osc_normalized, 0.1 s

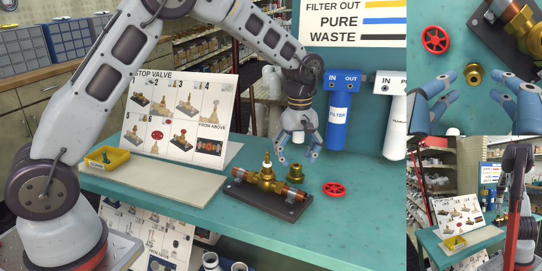R 782 -383 74, 0 0 -100, -51 86 0, 53, tips 19 -35 146, 18 35 147, -18 35 147, -18 -34 147. Camera 20 -535 514, 78 46 -43, 47 -88 -7

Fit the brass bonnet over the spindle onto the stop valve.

[0.000, 0.000, -0.009, 0.000, 0.000, 0.000, 0.15, 0.000, 0.000, 0.000, 0.000, 0.000, 0.000, 0.000, 0.000, 0.000, 0.000, 0.000, 0.000]
